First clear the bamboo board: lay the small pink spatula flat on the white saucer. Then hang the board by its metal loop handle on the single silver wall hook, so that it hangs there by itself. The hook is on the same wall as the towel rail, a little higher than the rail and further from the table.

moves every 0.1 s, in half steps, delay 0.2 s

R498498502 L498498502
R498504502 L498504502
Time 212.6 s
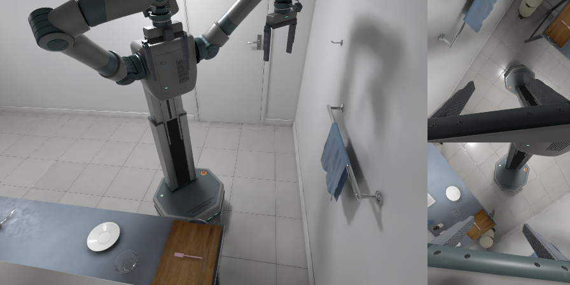C538 R456594478500600500583500556128e375542456 L567601523500600500417500444128e566538608

R496518502e504520498 L498518502e502518494
R496534502e502538498 L496534502e500536494
R496544502e502550498 L496544502e500548494
R498540500e502546500 L498538500e500544494
L498522500
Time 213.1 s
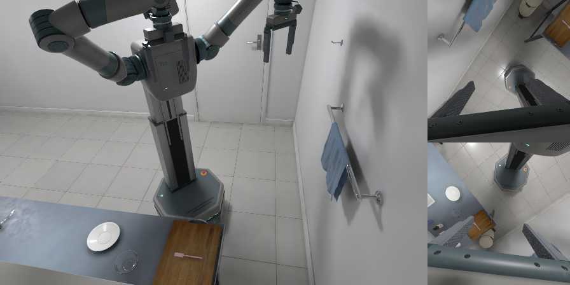C538 R455596478500600500583500555128e375544456 L567603523500600500417500444128e566540608

hold
L496502502
hold
hold
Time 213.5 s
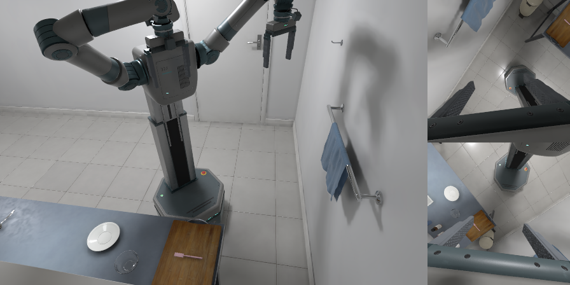C538 R456601478500600500583500556128e375550456 L567608523500600500417500444128e566545608

hold
R498510496500504500460
R498522488502510498460
R497542476504518498460
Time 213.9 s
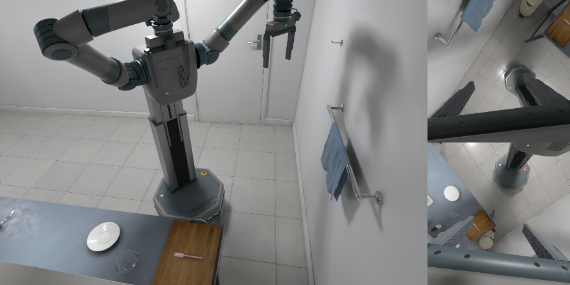C538 R456601478500600500583500556128e375550456 L567608523500600500417500444128e566545608

R497560464504528496460
R498580450506536496464e479544471
R498596440506544496500e475550469
R500606434508548494500e473556467
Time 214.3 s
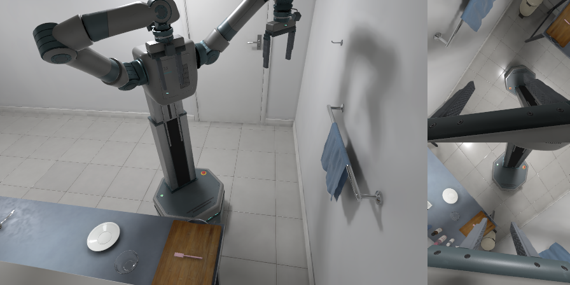C538 R456606475501600501587499549048e374553454 L567608523500600500417500444128e566545608

R500610432508550494500
R502610430508552494500
R500610430508550494500
R500610430508552494500e479562471
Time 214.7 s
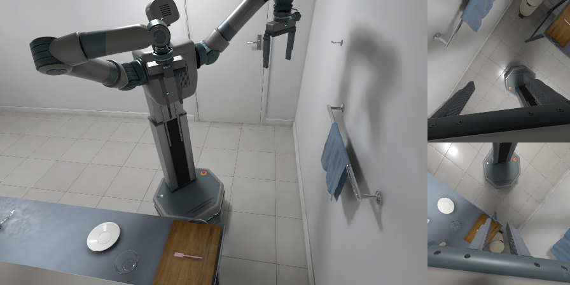C538 R456622465504600505596495526040e369561449 L567608523500600500417500444128e566545608

R502610430506550494500e481560475
R502610430506552494500e483558477
R502610432506550494500e487560476
R502610430508550494500e487560476
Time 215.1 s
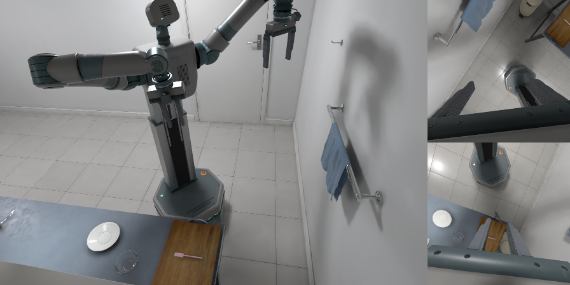C538 R456639454509599508600491499040e365571444 L567608523500600500417500444128e566545608

R500612430508550494500
R500612428508552494500
R502612428506552494500
R502610430506552494500
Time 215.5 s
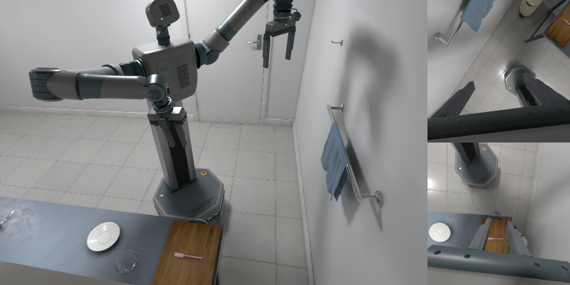C538 R457659442514599509594489469040e363582440 L567608523500600500417500444128e566545608

R502610430506550496500e505556482
R502610430508550494500e507554484
R502610428508550494500
R502610426506552494500
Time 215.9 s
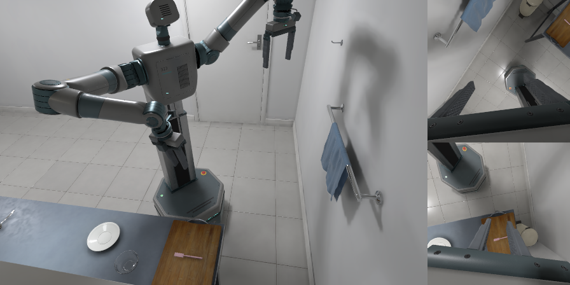C538 R457676431519598509582489444040e362591437 L567608523500600500417500444128e566545608

R500610426506552494500
R502610428506552494500
R502610428506550494500
R502610428506550496500e532562485
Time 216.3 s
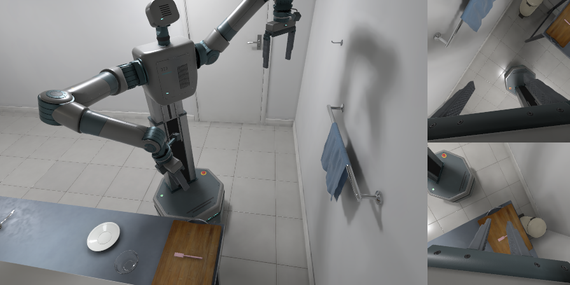C538 R458691420524597507566489425040e363598435 L567608523500600500417500444128e566545609

R502610428506550496500e534562487
R502610426506552494500e536560489
R502610428506552494500
R502608426506552494500
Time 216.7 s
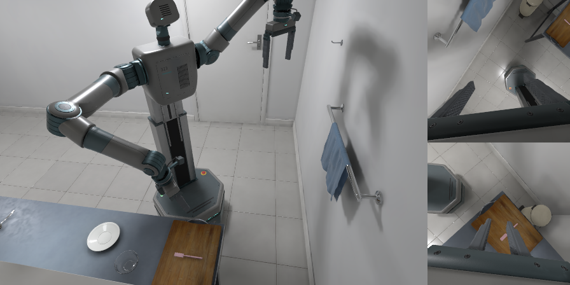C538 R458709409528596504543492410040e367608433 L567608523500600500417500444128e566545609

R502608426508550494500
R502608426506550494500
R500608428506550494500
R500600434506548494500
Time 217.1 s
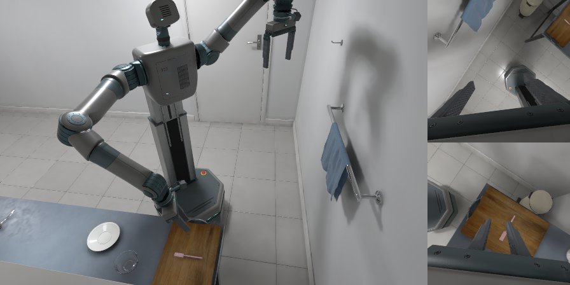C538 R459726397531595500517495402040e372618431 L567608523500600500417500444128e566546609

R500588440506542496500
R501568454504532496500
R501548468502524498500
R501528482
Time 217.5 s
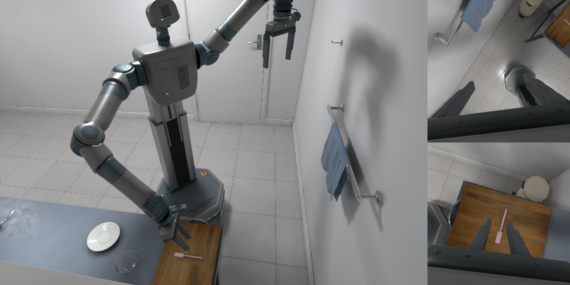C538 R459742386533594496491499400040e379631431 L567608523500600500417500444128e566546609

hold
hold
hold
hold
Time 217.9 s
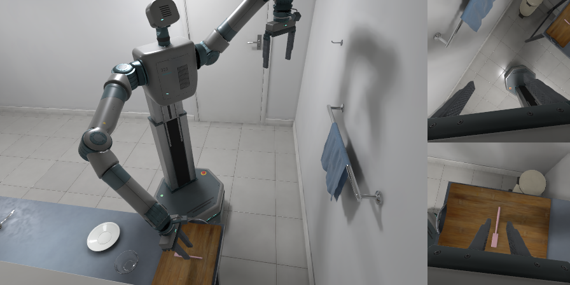C538 R459749382533594494481501402040e382637432 L567608523500600500417500444128e566546609

hold
hold
R498496504
R498494504
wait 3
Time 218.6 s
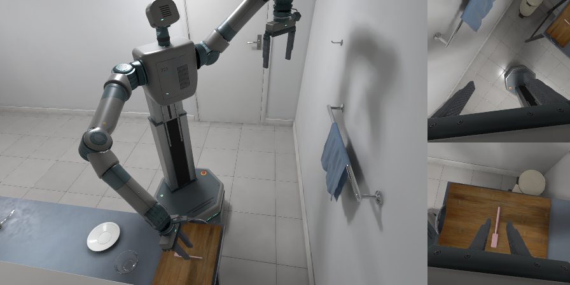C538 R459749382533594494481500402040e382637432 L567608523500600500417500444128e566546609

hold
R502508504500500500484
R506518506
R512534506
R516542505
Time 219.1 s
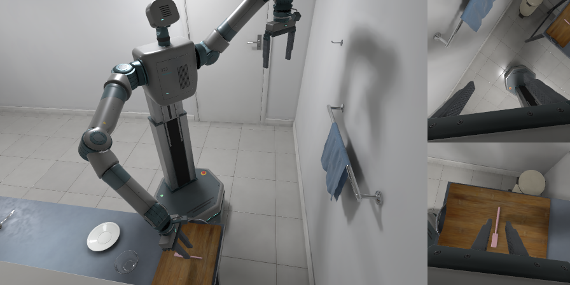C538 R459749382533594494481500402024e382637432 L567608523500600500417500444128e566546609

R516544505
R512540504
R508528504
R504520502 L498498504
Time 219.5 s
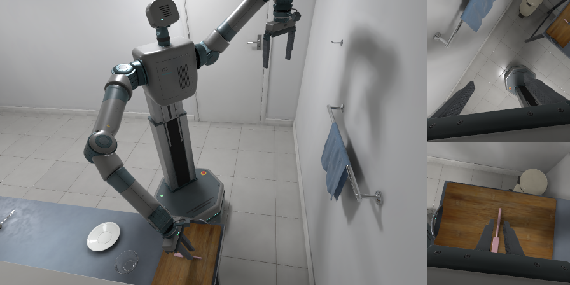C538 R461755383533594494481501402024e386642433 L567608523500600500417500444128e566546609

hold
hold
hold
hold
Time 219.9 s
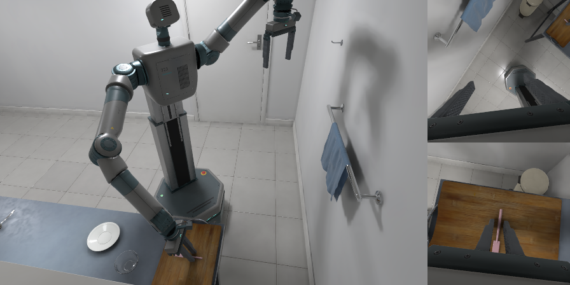C538 R462759383533594494481500402024e388645433 L567608523500600500417500444128e566546609

R500498502500500500497
hold
R500498502500500500497
hold
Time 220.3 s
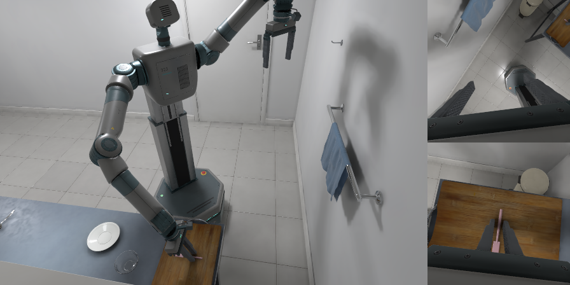C538 R462759383533594494481500402021e388645434 L567608523500600500417500444128e566546609

R498496502498500500497
hold
R498496502500500500497
hold
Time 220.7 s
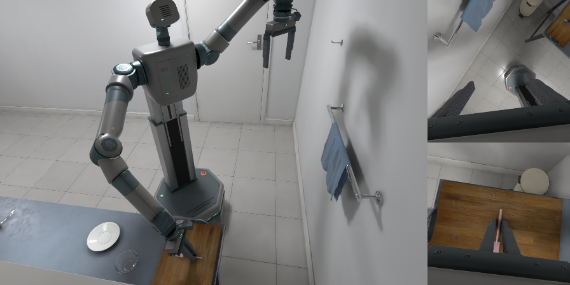C538 R462759383533594494481500402016e389645434 L567608523500600500417500444128e566546609

R500498504500500498497
hold
R498498502500500500497
R498498502500500500500
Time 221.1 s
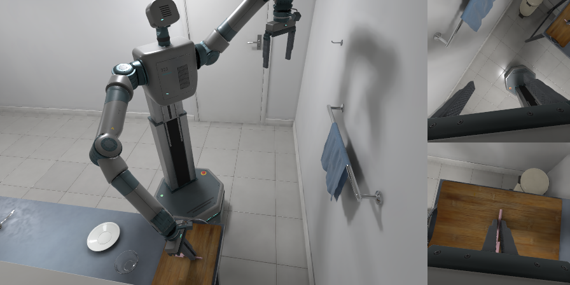C538 R462759383534594494481500402009e388645434 L567608523500600500417500444128e566546609

hold
hold
R494486504
R488470504e494474494
R474450509e472454491
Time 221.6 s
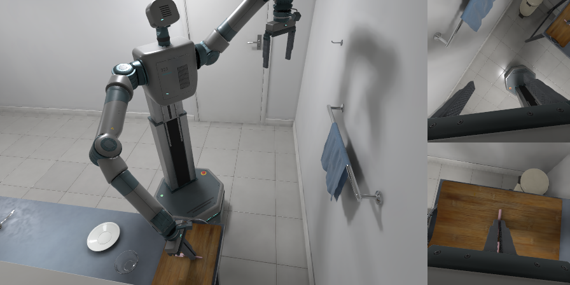C538 R462759383534594494481500402005e388645434 L567608523500600500417500444128e566546609

R456434513
R433430520
R409434527
R385450534
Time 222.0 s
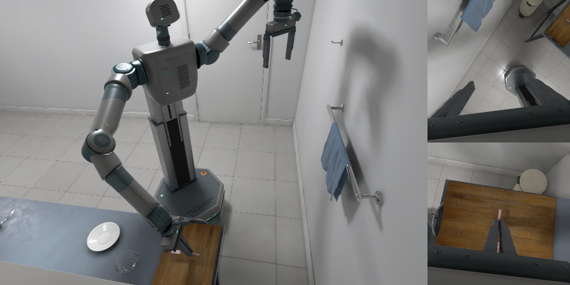C538 R458752384534594493481500402005e384639432 L567608523500600500417500444128e566545609

R367468540e367472520
R355482543e361486531
R351490545
R349492545
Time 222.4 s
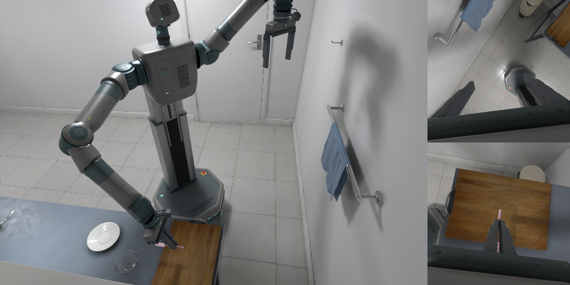C538 R441745388534594493481500402005e367630433 L567608523500600500417500444128e566545609

R349492545
R349492545
R349492545
R349492545e380498572
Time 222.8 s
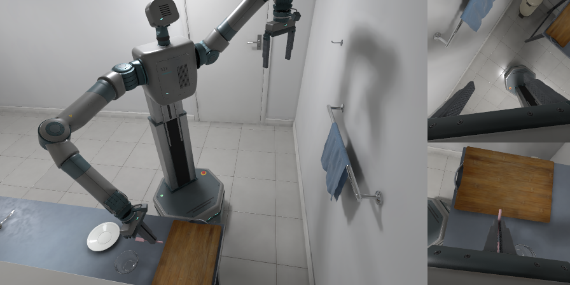C538 R418744395534594493481500402005e345628440 L567608523500600500417500444128e566545609

R351492545
R351492545
R351494543
R355504543
